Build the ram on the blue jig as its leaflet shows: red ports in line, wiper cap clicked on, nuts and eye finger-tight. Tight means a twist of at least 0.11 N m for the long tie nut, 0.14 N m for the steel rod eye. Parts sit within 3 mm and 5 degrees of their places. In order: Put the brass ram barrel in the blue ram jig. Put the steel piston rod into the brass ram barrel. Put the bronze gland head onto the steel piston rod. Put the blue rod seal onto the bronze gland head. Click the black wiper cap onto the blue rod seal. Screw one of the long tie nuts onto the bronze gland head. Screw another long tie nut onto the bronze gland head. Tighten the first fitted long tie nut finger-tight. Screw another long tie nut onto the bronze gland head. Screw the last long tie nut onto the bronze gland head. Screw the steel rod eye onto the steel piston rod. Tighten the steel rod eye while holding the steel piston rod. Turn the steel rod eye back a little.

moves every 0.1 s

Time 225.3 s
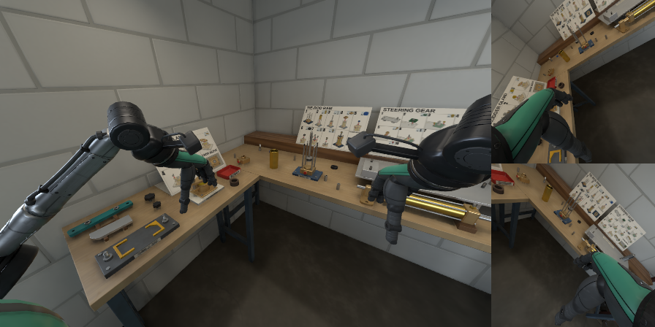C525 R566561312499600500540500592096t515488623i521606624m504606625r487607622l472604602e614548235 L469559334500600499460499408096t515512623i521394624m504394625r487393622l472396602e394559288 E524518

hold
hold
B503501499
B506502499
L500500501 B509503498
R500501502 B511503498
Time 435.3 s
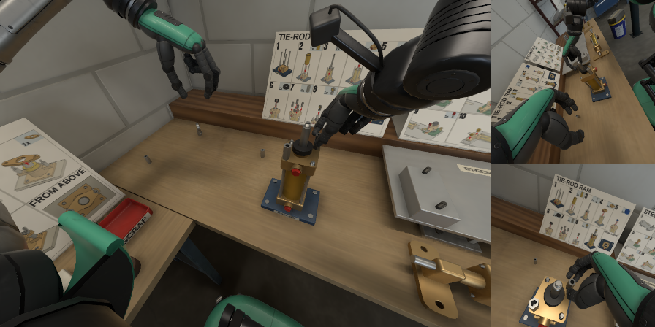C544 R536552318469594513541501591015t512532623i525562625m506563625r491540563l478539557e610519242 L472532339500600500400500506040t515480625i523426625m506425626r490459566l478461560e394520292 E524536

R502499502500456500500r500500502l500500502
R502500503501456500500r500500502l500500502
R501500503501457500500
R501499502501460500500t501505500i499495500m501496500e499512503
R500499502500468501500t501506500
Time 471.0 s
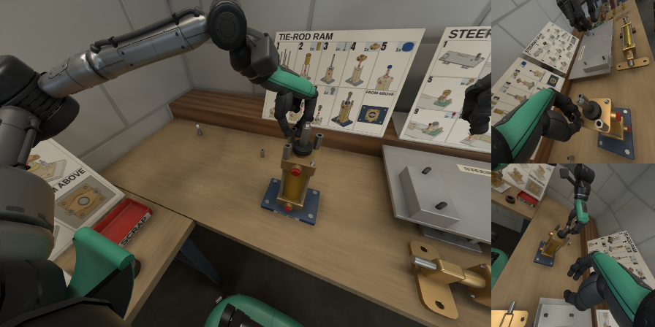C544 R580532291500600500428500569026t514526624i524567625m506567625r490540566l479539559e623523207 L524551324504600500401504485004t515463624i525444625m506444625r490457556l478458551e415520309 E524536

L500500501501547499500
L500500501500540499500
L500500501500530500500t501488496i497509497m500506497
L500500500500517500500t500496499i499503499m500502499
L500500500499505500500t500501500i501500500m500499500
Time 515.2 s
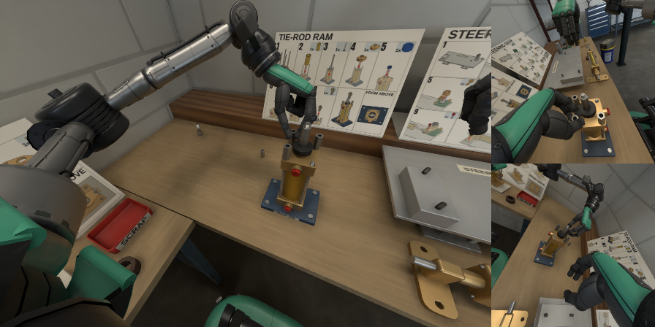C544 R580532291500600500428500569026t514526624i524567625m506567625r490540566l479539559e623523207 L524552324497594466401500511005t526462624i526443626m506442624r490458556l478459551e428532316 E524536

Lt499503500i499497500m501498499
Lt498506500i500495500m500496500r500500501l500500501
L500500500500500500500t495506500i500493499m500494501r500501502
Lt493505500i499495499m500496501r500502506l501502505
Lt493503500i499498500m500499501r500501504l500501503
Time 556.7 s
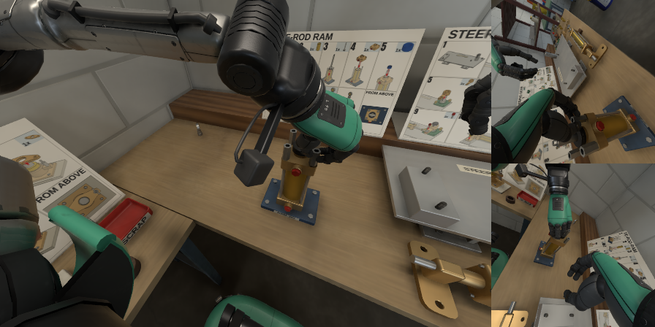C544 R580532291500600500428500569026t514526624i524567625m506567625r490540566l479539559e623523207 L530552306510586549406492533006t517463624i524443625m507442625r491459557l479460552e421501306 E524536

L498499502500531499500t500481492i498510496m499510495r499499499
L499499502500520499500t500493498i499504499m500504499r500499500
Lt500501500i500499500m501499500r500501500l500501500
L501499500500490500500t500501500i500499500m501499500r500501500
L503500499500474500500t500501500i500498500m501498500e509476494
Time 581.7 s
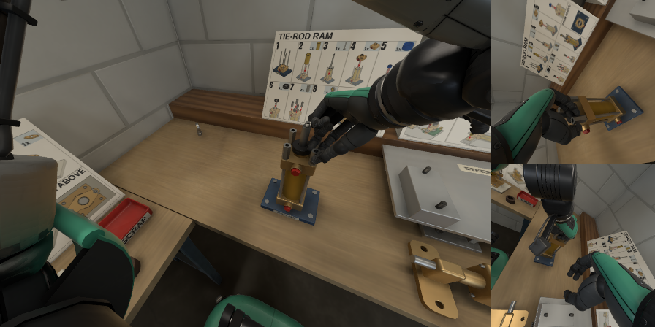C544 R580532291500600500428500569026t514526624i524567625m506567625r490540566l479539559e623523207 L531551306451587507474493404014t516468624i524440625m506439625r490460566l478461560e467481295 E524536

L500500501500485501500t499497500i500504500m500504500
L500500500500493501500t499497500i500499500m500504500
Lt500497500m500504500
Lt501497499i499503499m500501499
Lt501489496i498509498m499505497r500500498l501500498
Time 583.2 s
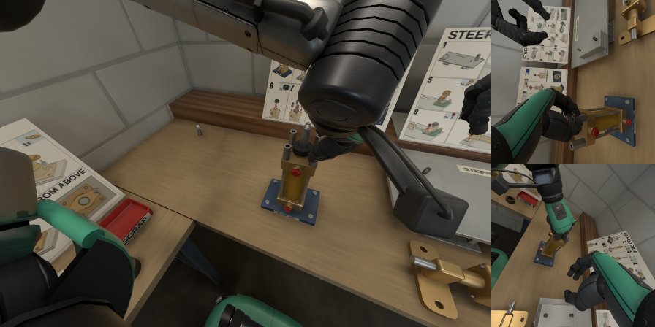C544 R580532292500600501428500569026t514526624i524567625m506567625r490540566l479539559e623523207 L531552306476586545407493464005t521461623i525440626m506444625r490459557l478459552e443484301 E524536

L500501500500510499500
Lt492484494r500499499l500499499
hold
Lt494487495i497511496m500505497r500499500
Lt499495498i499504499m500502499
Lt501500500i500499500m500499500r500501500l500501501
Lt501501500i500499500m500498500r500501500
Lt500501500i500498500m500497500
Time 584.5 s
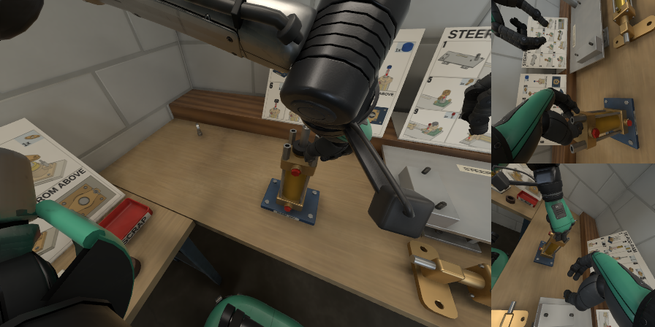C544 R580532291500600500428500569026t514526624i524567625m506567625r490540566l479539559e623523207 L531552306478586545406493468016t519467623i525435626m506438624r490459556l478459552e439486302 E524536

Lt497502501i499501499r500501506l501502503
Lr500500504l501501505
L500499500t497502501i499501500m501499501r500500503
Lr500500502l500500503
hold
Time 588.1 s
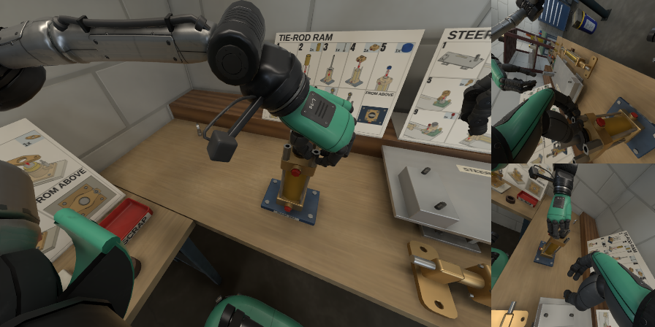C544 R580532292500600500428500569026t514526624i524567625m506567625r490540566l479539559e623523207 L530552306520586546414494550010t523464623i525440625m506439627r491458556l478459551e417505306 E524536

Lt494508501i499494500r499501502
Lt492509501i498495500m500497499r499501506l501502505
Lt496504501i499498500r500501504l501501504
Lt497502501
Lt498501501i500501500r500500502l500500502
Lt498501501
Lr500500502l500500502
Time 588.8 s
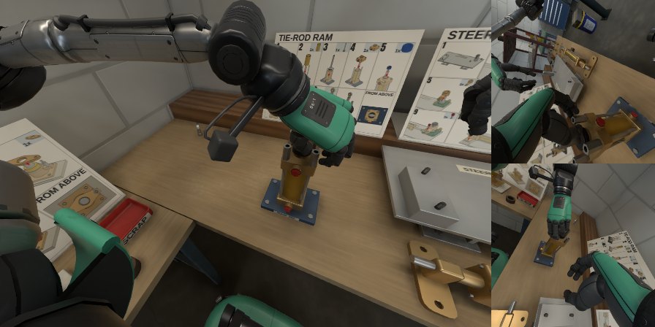C544 R580532292500600500428500569026t514526624i524567625m506567625r490540566l479539559e623523207 L530552306520586546413493549020t516470624i524436625m506435625r490460563l479461557e417505306 E524536

Lt498502501r500500502l500500502
L500499501t497502500r500500502
L500492501r500500502l500500502
L500481502t498505500i500498500m500498500
L497467504499497500500t501504500i500497500m500497500
L492458509498494500500t502502500i500497500e495490492
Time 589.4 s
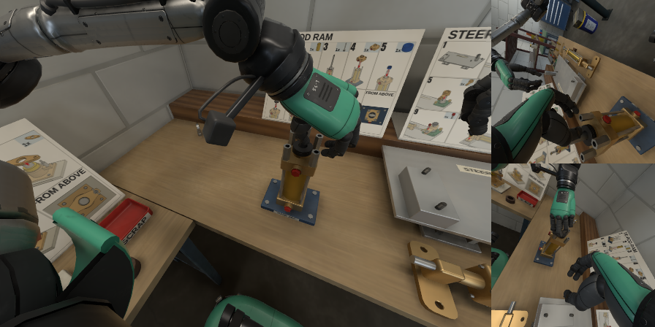C544 R580532292500600500428500569026t514526624i524567625m506567625r490540566l479539559e623523207 L530545307519587546413494548026t513474625i524434625m506433625r490460566l478461560e417503305 E524536

L482460520498491500500e488495490
L473470531497490500500e480504490
L464484541496488499500e475514490
L459496547496486499500e473518489
L458506549496486499500e475520489
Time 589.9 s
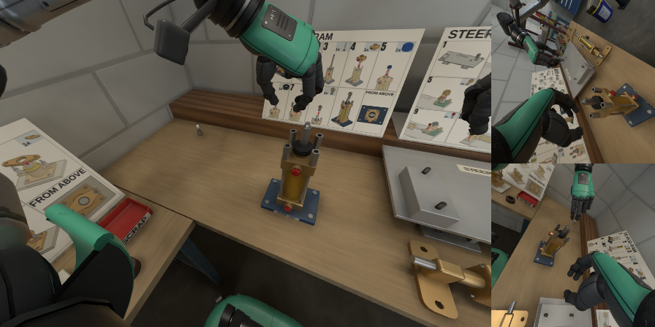C544 R580532291500600500428500569026t514526624i524567625m506567625r490540566l479539559e623523207 L515532323512589544405497531028t515475625i524432625m506432625r490460566l478461560e407506300 E524536

L459511549496486500500
L459516548496487500500
L459518548497488500500
L459520547497489500500
L460522546498490500500
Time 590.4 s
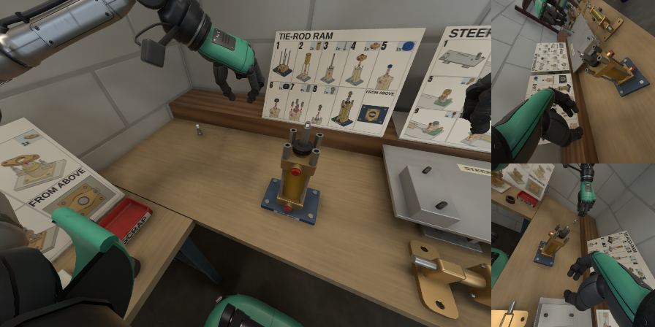C544 R580532291500600500428500569026t514526624i524567625m506567625r490540566l479539559e623523207 L494540348504592539401500510028t515475625i524432625m506432625r490460566l478461560e398517295 E524536

L460523546498491500500e492510494
L460523546498491500500e495508497
L461523546498490499500e498506499
L461525546497490499500
L461525546497489500500
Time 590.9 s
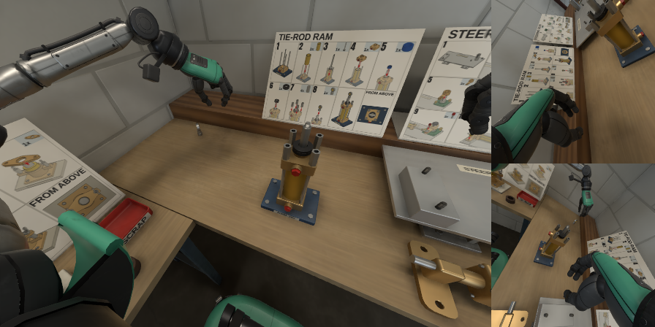C544 R580532291500600500428500569026t514526624i524567625m506567625r490540566l479539559e623523207 L474553371499594535400501493028t515475625i524432625m506432626r490460566l478461560e396521294 E524536

L461526545497489500500
L462527545497488500500
L462528545497487499500
L463530544498488499500e515501516
L463533542498489500500
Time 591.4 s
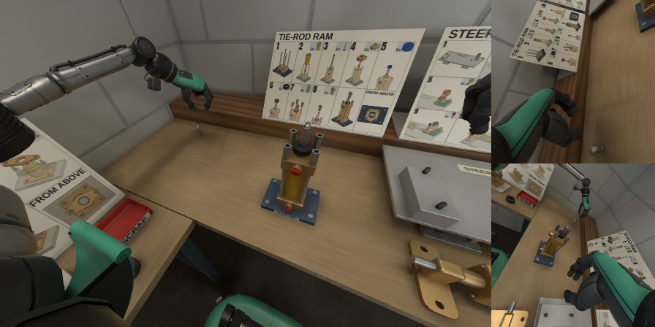C544 R580532291500600500428500569026t514526624i524567625m506567625r490540566l479539559e623523207 L454567394494596527404501473028t515475625i524432625m506432625r490460566l478461560e401523300 E524536

L466536539498491500500
L471538534499494500500
L481534524500496500500
L490527513500496500500
L497515505
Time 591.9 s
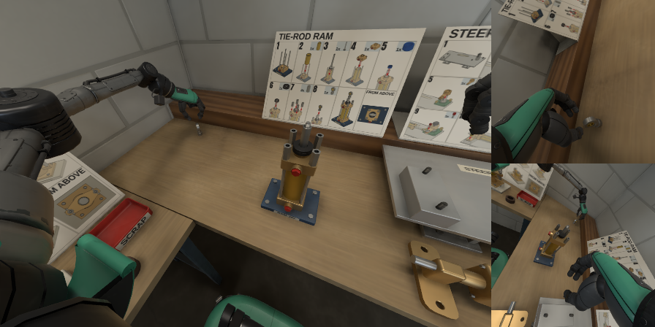C545 R580532291500600500428500569026t514526624i524567625m506567625r490540566l479539559e623523207 L441585408491597524407501463028t515475625i524432625m506432625r490460566l478461560e411529308 E524536

L500505501
hold
hold
L501504499
L501508499500500501500
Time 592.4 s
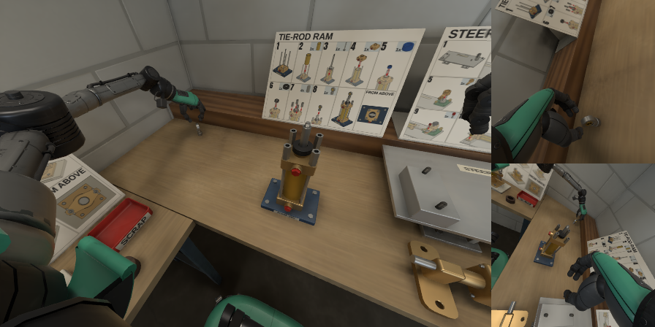C544 R580532291500600500428500569026t514526624i524567625m506567625r490540566l479539559e623523207 L441586409491597524408501462028t515475625i524432625m506432625r490460566l478461560e412530309 E524536

L501512499
L501513500
L501513500
L500510500
L500505500
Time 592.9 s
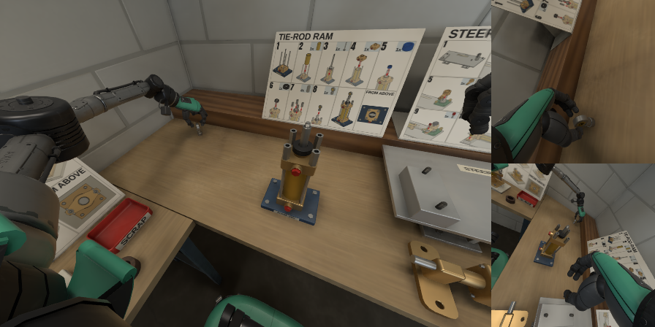C544 R580532291500600500428500569026t514526624i524567625m506567625r490540566l479539559e623523207 L442593408490597524408500462028t515475625i524432625m506432625r490460566l478461560e412532309 E524536

hold
hold
Lt500496500i500503500m500503500
Lt500494500i500505500m500505500
Lt500494500i500505500m500505500
Lt500495500i500505500m500506500
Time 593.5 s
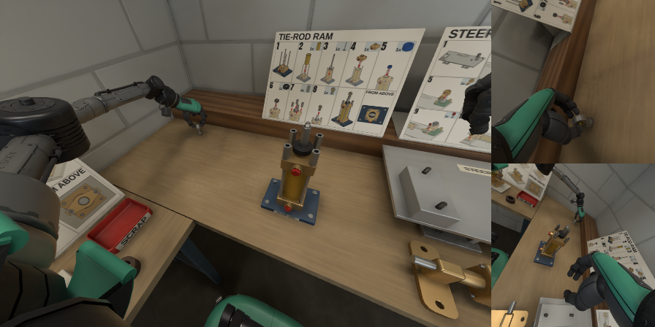C544 R580532291500600500428500569026t514526624i524567625m506567625r490540566l479539559e623523207 L442593408490597524408500462018t515470625i524437625m506437626r490460566l478461560e412532309 E524536

Lt500495500i500505500m500505500
Lt500495500i500505500m500506500
Lt500499500i500505500m500506500
Lt500495498i499502499m500502498
Lt501487496i499504498m500504497r500500498l501500498
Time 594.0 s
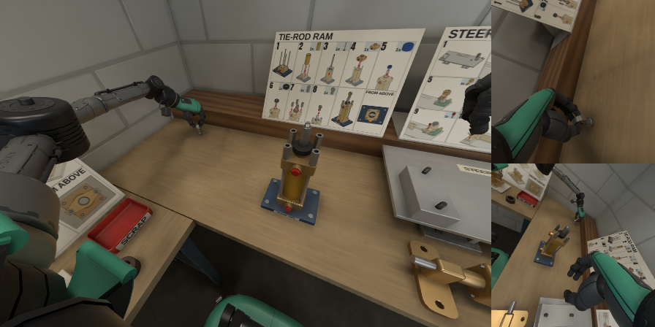C544 R580532291500600500428500569026t514526624i524567625m506567625r490540566l479539559e623523207 L442593408490597524408500462011t515468625i524442626m506443626r490460566l478461560e412532309 E524536

Lt502479493i498507497m500506496r500500497
Lt502480493i498509497m499508496l501500497
Lm499509496r500500497
Lr500500497l501500497
Lr500500497
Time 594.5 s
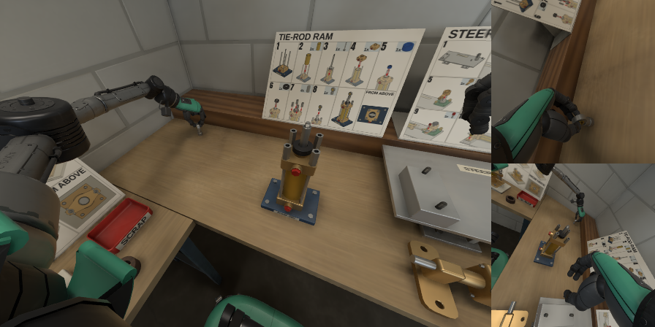C544 R580532291500600500428500569026t514526624i524567625m506567625r490540566l479539559e623523207 L442593408490597524408500462008t515464624i523441625m506442625r490460562l479461556e412532309 E524536

Lr500500497l500500498
L500499500r500500497l500500498
L500493500500499500500
L502484498500498500500r499499498l500499498e495489496
L510473490500495500500e485482489
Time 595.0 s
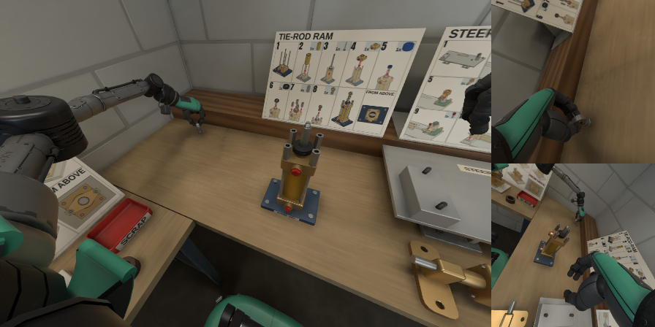C544 R580532291500600500428500569026t514526624i524567625m506567625r490540566l479539559e623523207 L442591408489597524408500461007t515464624i523441626m506442625r490460558l479460553e411531308 E524536

L518465481500492500500e478478484
L526464472500490499500i499510496r500499499l500499499
L530466468500488499500
L532470467499482500500
L533472467498475500500i498509497r500498499
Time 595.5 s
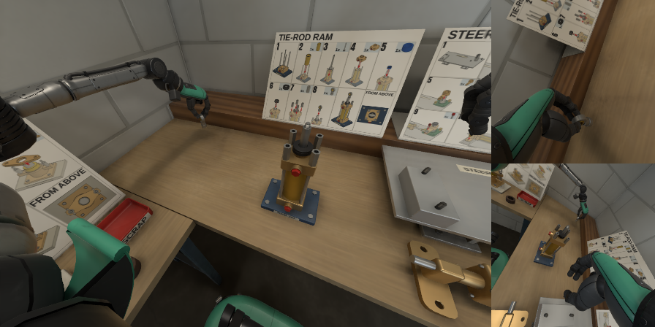C544 R580532292500600500428500569026t514526624i524567625m506567625r490540566l479539559e623523207 L454574395485596521418500443007t515464624i524442625m506442625r490459556l478459551e400522299 E524536

L535472465499470499500
L537471463499469499500
L539470461500470500500
L540469460499471500500
L541470459499472500500
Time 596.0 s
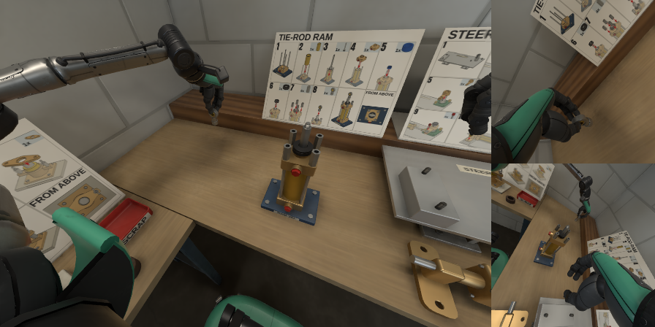C544 R580532291500600500428500569026t514526624i524567625m506567625r490540566l479539559e623523207 L472560376477597511457500410007t515464624i523442625m506442625r490457556l478459551e402515299 E524536

L541470458499473500500
L541471457499475500500
L541471457499475500500e543466511
L541471457498475501500e551461507
L541471457498474501500e556462503
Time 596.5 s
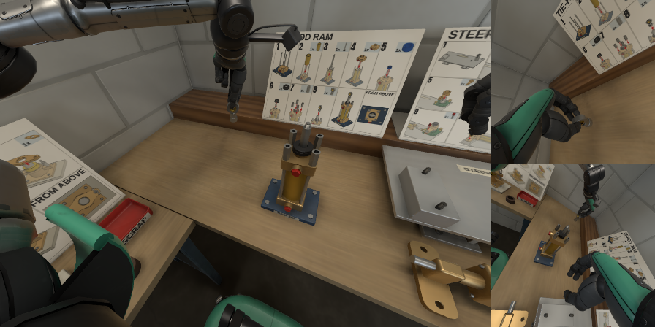C544 R580532291500600500428500569026t514526624i524567625m506567625r490540566l479539559e623523207 L492545354475597501501501400007t515464624i523442625m506442625r490457556l478459551e421499305 E524536

L542472457498472500500e560467500
L541473458498470500500e562465491
L539474460498470500500e562465483
L536476462498470500500e560469477
L532479465498470500500e554480478
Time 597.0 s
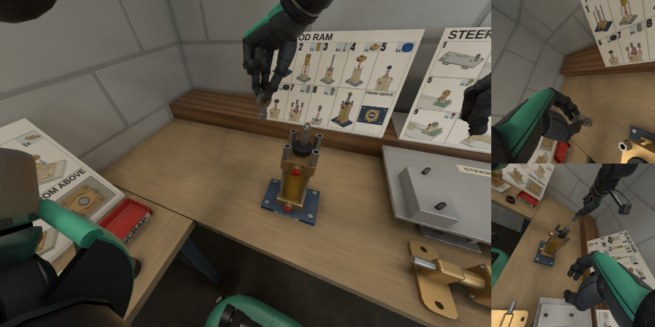C544 R580532292500600500428500569026t514526624i524567625m506567625r490540566l479539559e623523207 L511532334478597488550501413007t515464624i523442625m506442625r490457556l478459551e451482299 E524536

L530482468498473500500e550483475
L530483468499481500500e544484470
L531484467499490500500e538484467
L525491472499495500500e529491474
L516497482499496500500e519496484
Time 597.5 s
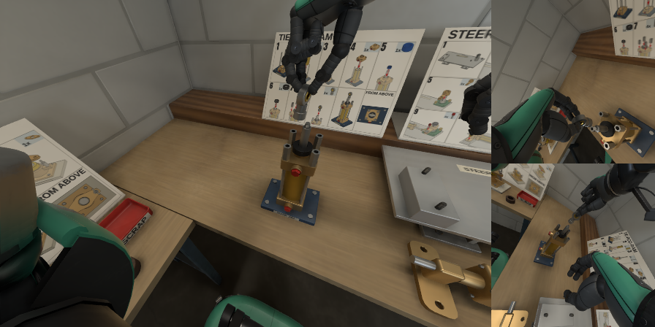C544 R580532292500600500428500569026t514526624i524567625m506567625r490540566l479539559e623523207 L526524317482597481573500432007t515464624i523442625m506442625r490457556l478459551e471474285 E524536

L507501492e509500493
hold
hold
hold
L499499499503500495500e490498504
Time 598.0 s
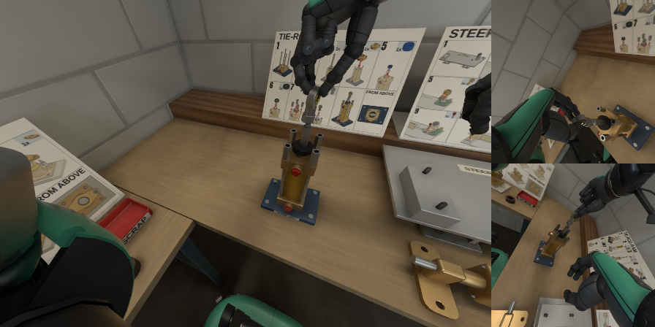C544 R580532291500600500428500569026t514526624i524567625m506567625r490540566l479539559e623523207 L528524315483596480574500433007t515464624i523442625m506442625r490457556l478459551e474474282 E524536

L498500500505499492500e481498508
L497499500505499493500
hold
hold
hold
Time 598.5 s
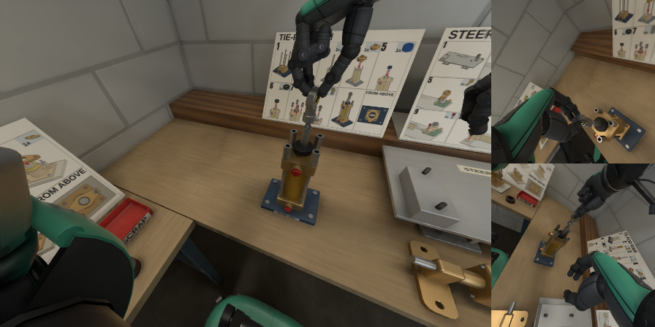C544 R580532292500600500428500569026t514526624i524567625m506567625r490540566l479539559e623523207 L528525316491599486575497434007t515464624i523442625m506442625r490457556l478459551e469473284 E524536

hold
hold
L499502500
L499504501t502483494
L499506501
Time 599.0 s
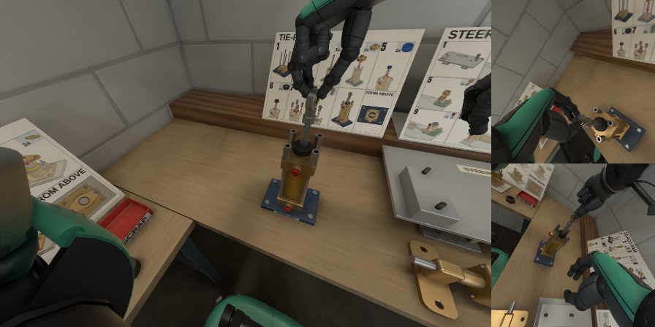C544 R580532291500600500428500569026t514526624i524567625m506567625r490540566l479539559e623523207 L528526316491599486575497434007t515464624i523442625m506442625r490457556l478459551e469473285 E524536

L500505500
hold
L500503500
hold
hold
L500502500500512500500t503480493i498511496m500511495
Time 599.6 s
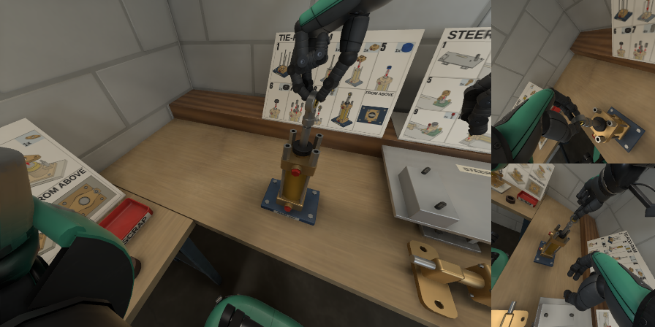C544 R580532292500600500428500569026t514526624i524567625m506567625r490540566l479539559e623523207 L528527316491599486575497434007t514464624i523442625m506443625r490457556l478459551e468473285 E524536

L500502500500524500500t504475489i498514494m499513493
L500502499500538500500t504474489e472502512
L500502499500547500500
L501502499500554500500
L501502499501558500500
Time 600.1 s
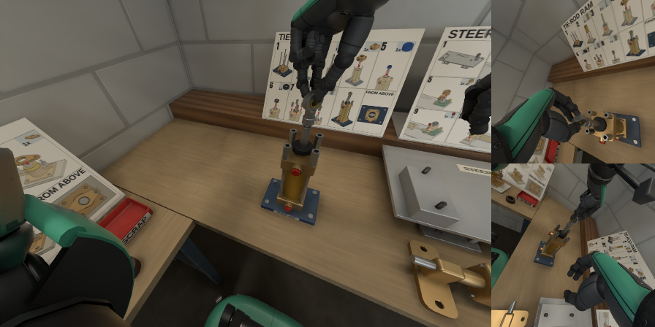C544 R580532291500600500428500569026t514526624i524567625m506567625r490540566l479539559e623523207 L528526316484599494519497402007t515464624i524442625m505443625r490457556l478459551e454474290 E524536

L500502498501560500500e449524526
L499502498501560500500
L499502499501560500500
L499502499500560500500e457535517
L498502499500559500500
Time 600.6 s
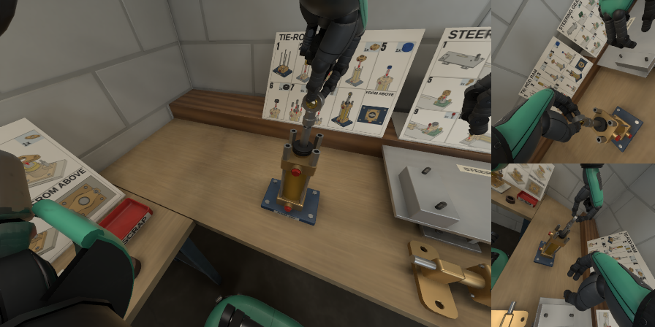C544 R580532291500600500428500569026t514526624i524567625m506567625r490540566l479539559e623523207 L528527315486598511425496434006t515464624i524442625m505443625r490457556l478459551e431488301 E524536

L498502499500559499500
L498502500500560499500e483535515
L498502501500560499500
L498502501501559499500
L498502501500558499500
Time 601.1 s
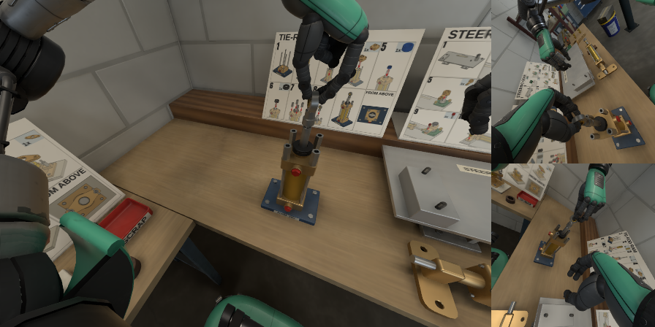C544 R580532291500600501428500569026t514526624i524567625m506567625r490540566l479539559e623523207 L528527315502598517405497531006t515464624i524442625m505443625r490457556l478459551e426505309 E524536

L499501501500551500500e524516514
L499501501499540500500t502480493i497511496m501509496
L499501500500524500500t501493498i499504499m500503499
L500500500498509501500t500501500i500499500m499500500
L501497502492496506500t500501500m499499500
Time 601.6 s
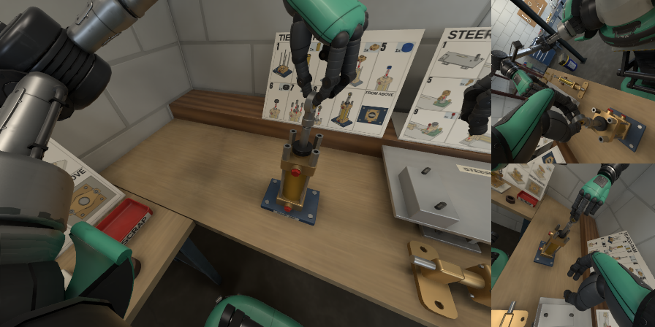C544 R580532292500600500428500569026t514526624i524567625m506567625r490540566l479539559e623523207 L527527315511599512437497578009t515465624i524441626m505442625r490457556l478459551e435510314 E524536

L502493504487485510500t500501500i500499500m500498500
L502492503489471507500t500502499i500498499m500498499e494490495
L501494501495458503500t500505500i500495500m500496499r500501501l500501501e474487489
L498496499499450500500t500504500i500496500m501496500r500501502l501502503e464485484
L498497498500446499500r500502506l501502505e466484482
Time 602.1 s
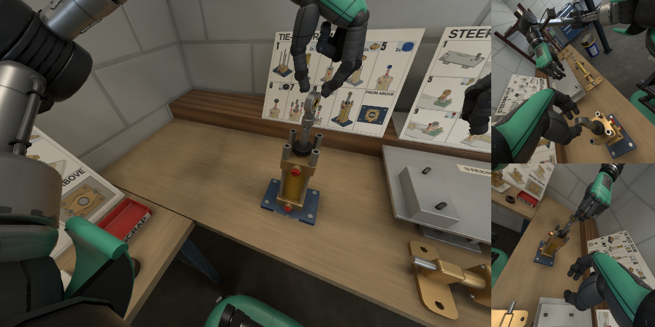C544 R580532291500600500428500569026t514526624i524567625m506567625r490540566l479539559e623523207 L528524316499600500406499533018t515470624i524436625m505437625r490458557l478460552e429505310 E524536

L499499499500445499500m501498500r500501504l500501504
L501500499500444499500m501499500e484475480
L501500499500444499500r500502503l500500502
L500499499500444500500r500502503
L500499499500445500500r500501503l501500502e519463481
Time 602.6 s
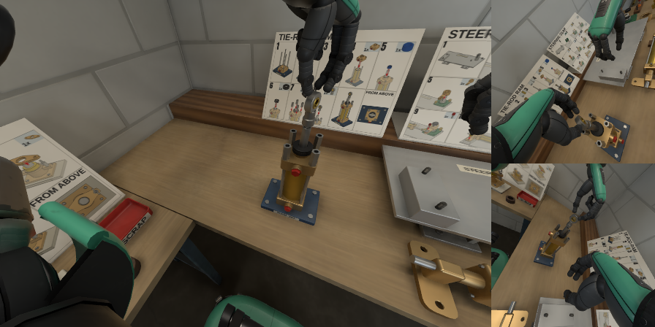C544 R580532291500600500428500569026t514526624i524567625m506567625r490540566l479539559e623523207 L527524315500600499420499440020t515470624i524436625m506436625r490461563l478461557e424492302 E524536

L500500500501444501500e530467486
L500500500501444501500r500499501l500500502
L500500500500444501500r500499501
L500500500500444501500r500499501l500500501
L500500499500444501500e551480483
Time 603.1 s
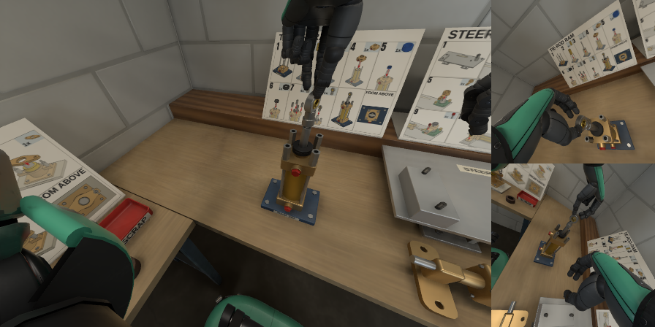C544 R580532291500600500428500569026t514526624i524567625m506567625r490540566l479539559e623523207 L527524316500600499505499400020t515470624i524436625m506436625r490460566l478461560e442478295 E524536

L500503499500449501500
L500505499500456501500t500498500i499503500m500502500e541490485
L500508499500468501500t500496500i500505500m500504500e530495489
L500508500500479501500i500505500m500505500e520498494
L500506500500489501500t500496500i500505500m500505500
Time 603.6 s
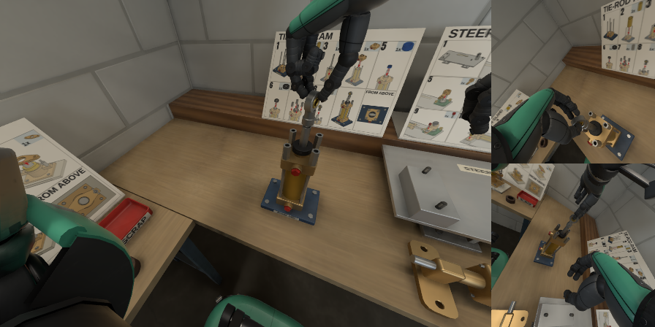C544 R580532291500600500428500569026t514526624i524567625m506567625r490540566l479539559e623523207 L527527315500600500567500426013t515467624i524440625m506440625r490460566l479461560e460474289 E524536

L499502500500498500500t500496500i500505500m500505500
L499502499500513500500t500501500m500499500
L500502500500527500500t501490497i499504498m500504498r500500499l500500499
L500503500500541500500t502479492i497509496m499508496r500500497l501500497
L500502500500551500500t503472488i497513494m499512494
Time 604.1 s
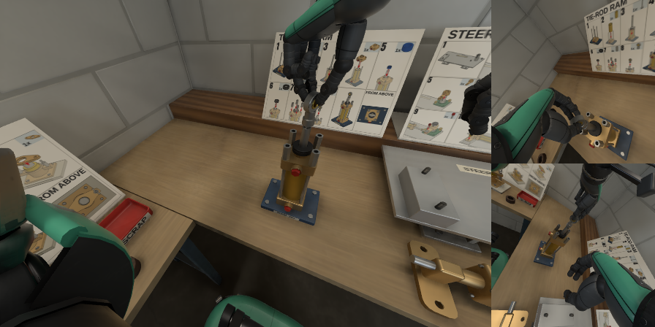C544 R580532291500600500428500569026t514526624i524567625m506567625r490540566l479539559e623523207 L527528316500600500543500410009t516466624i524442625m506443625r490460564l479461559e453475291 E524536

L499501499500556500500r500500497l501499497e450523522
L499501500500557500500t502474489i498514494r500500497
L499501501500557500500m500511495l500500498
L499501500501557500500r499500497l500500498e456534516
L499501500501557499500
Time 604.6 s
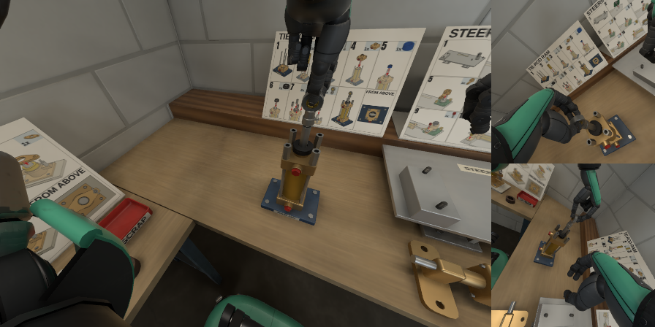C544 R580532291500600500428500569026t514526624i524567625m506567625r490540566l479539559e623523207 L527528315499600500449499414008t516466624i525443625m506443624r490460560l479460555e430488301 E524536

L499501500501557499500r500499497l500499498
L499501501500557500500e484534514
L500501501500557500500
L500501501500556499500t501474489r499499499l500499498
L500501501500556499500e515523516
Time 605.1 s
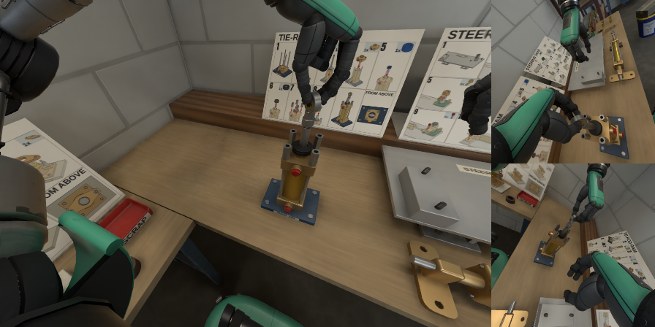C544 R580532292500600500428500569026t514526624i524567625m506567625r490540566l479539559e623523207 L528528315499600501400499495008t516465624i525442625m507443624r490459557l478459552e424505309 E524536

L500501501500557500500
L500501501500556500500r500499499
L500500501500548500500e535511512
L500500501500538500500t501480492i497510496m499509496
L500500501500523500500t500493498i499504499m500503499
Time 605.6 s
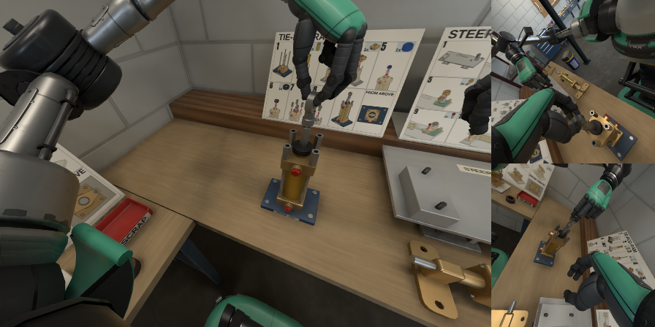C544 R580532291500600500428500569026t514526624i524567625m506567625r490540566l479539559e623523207 L528528315500600501431500573008t516465624i524442625m507443624r490458556l478458551e439511315 E524536

Lt500501500i501500500m500499500r500501501
Lt500501500i500499500m500499500
Lt499502500i500499500m500498500
Lt499502500i500498500m500498500
Lt499503500i500497500m500496500
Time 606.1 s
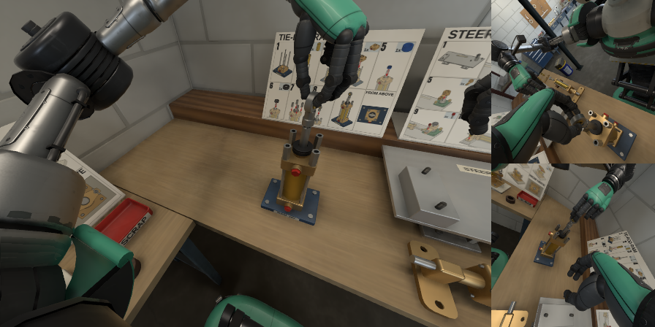C544 R580532291500600500428500569026t514526624i524567625m506567625r490540566l479539559e623523207 L528528315501600500438500578015t516468624i525438626m507440625r490459557l478458551e441511316 E524536

Li500497499m500497500
L500498499500498500500m500499500
L499493499500491500500m500499500r500500502l500501501
L499490499500481500500i499500500r500502503l500501503e484492495
L499490500500466500500r500501505e472489491
